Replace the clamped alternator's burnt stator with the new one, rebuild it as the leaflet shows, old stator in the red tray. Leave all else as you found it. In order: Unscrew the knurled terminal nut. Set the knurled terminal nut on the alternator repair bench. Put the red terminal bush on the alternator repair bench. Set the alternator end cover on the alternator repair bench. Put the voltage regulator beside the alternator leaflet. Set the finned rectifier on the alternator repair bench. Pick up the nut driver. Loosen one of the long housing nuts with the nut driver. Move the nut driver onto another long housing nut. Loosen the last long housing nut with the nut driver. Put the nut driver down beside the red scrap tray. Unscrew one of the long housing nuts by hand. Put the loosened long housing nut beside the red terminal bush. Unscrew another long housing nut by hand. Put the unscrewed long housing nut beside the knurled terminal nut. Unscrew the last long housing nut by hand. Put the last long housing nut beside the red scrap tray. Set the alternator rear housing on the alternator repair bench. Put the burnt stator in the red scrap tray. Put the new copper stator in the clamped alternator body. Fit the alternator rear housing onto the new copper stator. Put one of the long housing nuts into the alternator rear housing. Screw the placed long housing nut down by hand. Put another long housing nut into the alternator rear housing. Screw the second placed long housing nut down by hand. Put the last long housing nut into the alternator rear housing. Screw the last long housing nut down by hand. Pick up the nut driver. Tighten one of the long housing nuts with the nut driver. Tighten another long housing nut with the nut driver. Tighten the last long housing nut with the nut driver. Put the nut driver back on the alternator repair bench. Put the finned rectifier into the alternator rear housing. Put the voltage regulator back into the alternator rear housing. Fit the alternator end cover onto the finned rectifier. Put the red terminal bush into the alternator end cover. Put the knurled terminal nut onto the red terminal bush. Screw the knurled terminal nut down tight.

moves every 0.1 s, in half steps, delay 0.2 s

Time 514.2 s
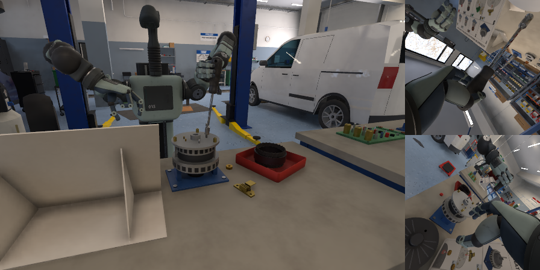C519 R442535401521598504596479520053t513507604i520572605m506572606r492534555e367490451 L509506405549502413587501549018t517477604i516446605m504446604r489447601e527472521

L495502507488516529500
L492506510484520532500t500459476r500505499
L486508513484520530500
L470514521483518526500
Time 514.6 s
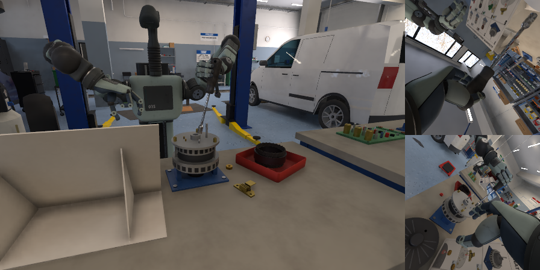C519 R442535401521598504596479520053t513507604i520572605m506572606r492534555e367490451 L507506406541504409589517541018t516477604i516446605m504446604r490446601e534476521

L455520528484514522500t500459476r501507498
L453522528
L460518523497502505500
L475508515
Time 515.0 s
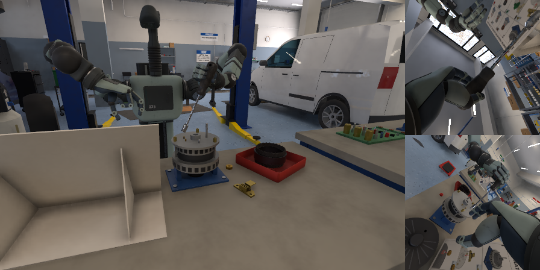C519 R442535401521598504596479520053t513507604i520572605m506572606r492534555e367490451 L501510410529500404588539527018t514477604i516446604m504446604r489445602e541486516

hold
hold
L500500502
hold
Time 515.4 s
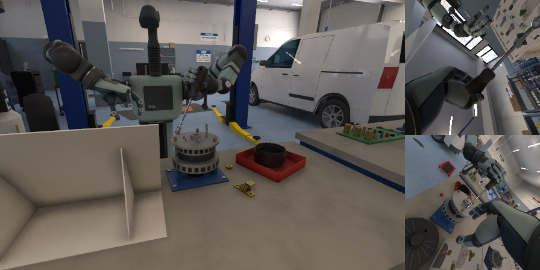C519 R442535401521598504596479520053t513507604i520572605m506572606r492534555e367490451 L496512413528500404588541526019t512477604i516446604m504446604r490445602e541487514

hold
hold
L499508504
L499518506
L499516504t503459477i500525488r501509497
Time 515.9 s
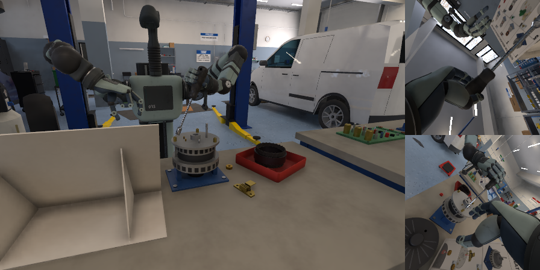C519 R442535401521598504596479520053t513507604i520572605m506572606r492534555e367490451 L496512413528500404588541526018t512477603i516446604m504446604r490444602e541487514

L498506500500498502500
L494502499505486503500
L491504498509480504500i499524489
L489502498498508498500
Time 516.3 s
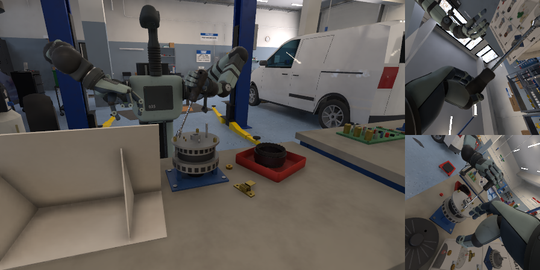C519 R442535401521598504596479520053t513507604i520572605m506572606r492534555e367490451 L496515413529500404587541526018t512477604i518447604m504446604r490444602e541489512

L492502500486536491500
L495504497497510496500
L491504496513472505500
L484500501507486503500t506460477i501525488r501510496e465468489
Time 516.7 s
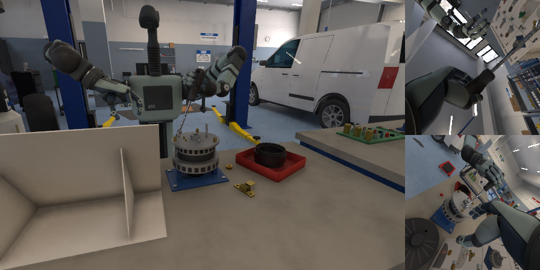C519 R442535401521598504596479520053t513507604i520572605m506572606r492534555e367490451 L494514413528499404587542526018t510477603i516447604m504446604r490443602e541489511

L486500503489524494500e498512482
hold
L502508498509486502500t508460478i499523489
L496506501516468507500e445446501
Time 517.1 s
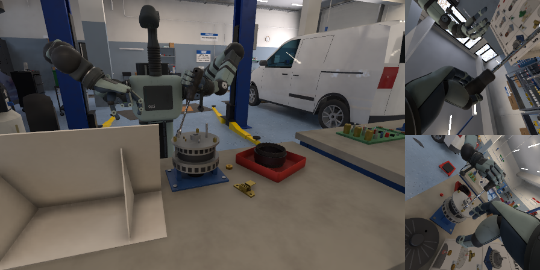C519 R442534401521598504596479520053t513507604i520572605m506572606r492534555e367490451 L492514412526498404588541523018t510477603i517447604m504445604r490443602e537486509

L489504506504492499500
L493506504495514495500e495506485
L502508500495512497500e505514487
hold
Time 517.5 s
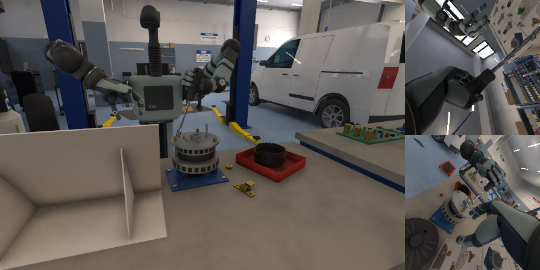C519 R443535401521598504596479520053t513507604i520572605m506572606r492534555e367490451 L493514412535503406585542533017t511477603i520448604m505446604r490443602e532481509

hold
Lt508460477r500510496
L498502502
L507498505
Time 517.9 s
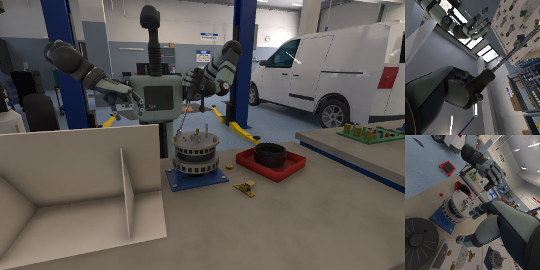C519 R443535401521598504596479520053t513507604i520572605m506572606r492534555e367490451 L493514412529499404587542526017t511476603i520448604m505446604r491443602e533482508

L514496507
L515494511
L513494512
Lt506460477m499512495r500508498
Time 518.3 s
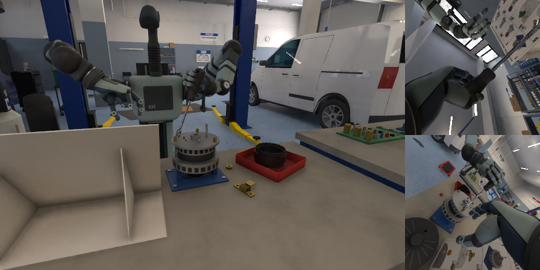C519 R442535401521598504596479520053t513507604i520572605m506572606r492534555e367490451 L494514412528500404587541526017t513477603i520447604m505446604r490444601e533482510

hold
hold
hold
hold
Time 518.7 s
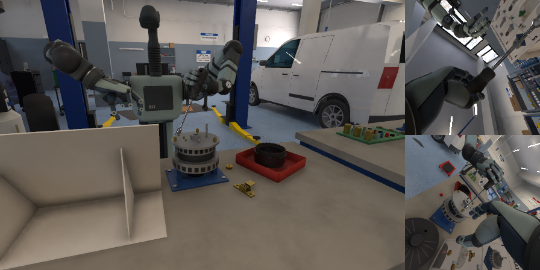C519 R442535401521598504596479520053t513507604i520572605m506572606r492534555e367490451 L496513414528499404587541526017t515477603i520447604m504447604r490445601e534482512

L500498502500504498500
L500498502501506496500
L500498500501506496500
L500498500501504496500
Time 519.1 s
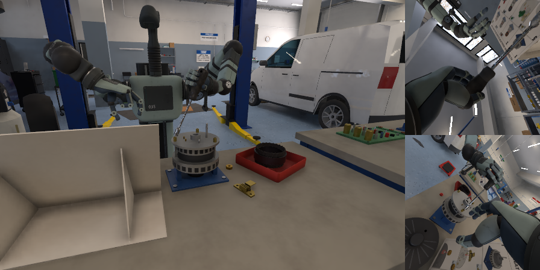C519 R442535401521598504596479520053t513507604i520572605m506572606r492534555e367490451 L496513413527499404588541525017t516477603i520447604m503447604r490446601e534482512

hold
L498498502500502500500
Lt503460477i496524488m501510495
hold
